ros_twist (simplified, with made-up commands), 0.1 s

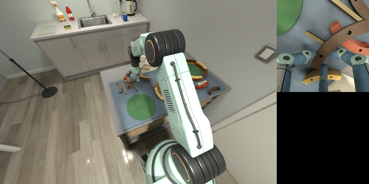R 591 -15 94, 0 0 -100, 100 4 0, 31, tips 0 -24 147, 19 13 145, -19 13 146. Base. Head -22 53. Camera 38 182 696, 56 -23 -80, -37 -93 0

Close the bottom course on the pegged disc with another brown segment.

twist: {linear: {x: -0.066, y: -0.129, z: -0.002}, angular: {x: -0.03, y: 0.00, z: -1.66}}
gripper: {position: 0.016}
thumb: {thumb_x: 0.000, thumb_y: 0.000, thumb_z: 0.000}
index: {index_x: 0.000, index_y: 0.000, index_z: 0.000}
middle: {middle_x: 0.000, middle_y: 0.000, middle_z: 0.000}
cmd_vel: {linear: {x: 0.000, y: 0.000}, angular: {z: 0.00}}
head: {pan: 0.00, tilt: 0.00}
